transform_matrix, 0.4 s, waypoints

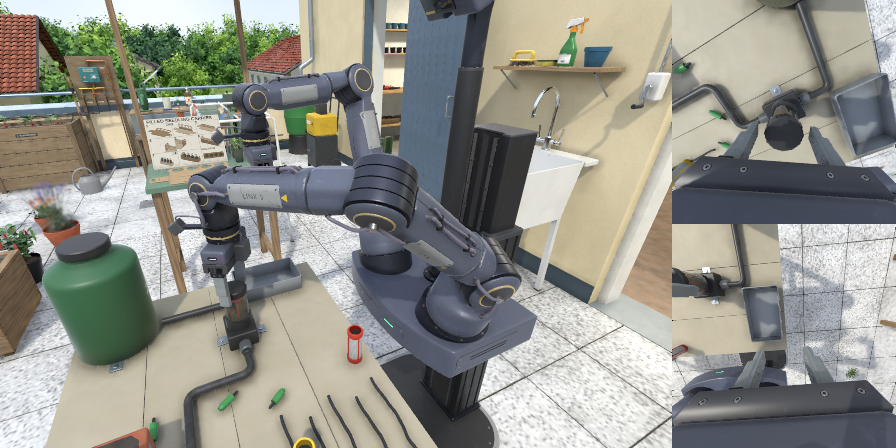R 391 -244 1076, 0 0 -100, 0 -100 0, 54. L 520 -24 954, 0 1 -100, -53 -85 0, 72. Base. Camera 563 584 1386, -38 -81 -45, -90 43 -1
right matrix: 1.000 -0.001 -0.005 0.391 -0.001 -1.000 0.001 -0.244 -0.005 -0.001 -1.000 1.076; gripper: 0.054
left matrix: 0.851 -0.526 -0.003 0.520 -0.526 -0.851 0.006 -0.024 -0.006 -0.004 -1.000 0.954; gripper: 0.072
base: 0.000 0.000 0.000

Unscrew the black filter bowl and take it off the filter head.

right matrix: 1.000 -0.001 -0.005 0.391 -0.001 -1.000 0.001 -0.244 -0.005 -0.001 -1.000 1.075
left matrix: 0.851 -0.526 -0.002 0.519 -0.526 -0.851 0.004 -0.024 -0.004 -0.003 -1.000 0.933
